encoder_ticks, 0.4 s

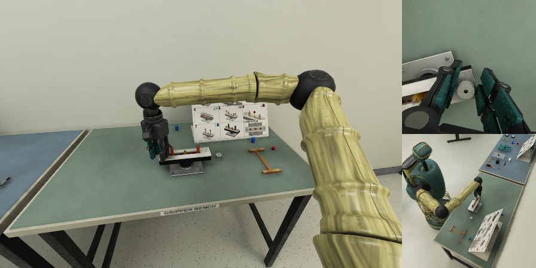R joints 114 29 80 108 110 86 -67, 654 15 91, -1 0 -100, 60 80 -1, 33. Torso joints 468. Head -14 32. Camera 137 -22 488, 82 -21 -53, -24 -97 0
3342,2377,2953,3272,3305,3021,1281,33,468,1887,2410

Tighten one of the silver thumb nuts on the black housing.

3342,2376,2953,3273,3305,3021,1283,21,468,1887,2410
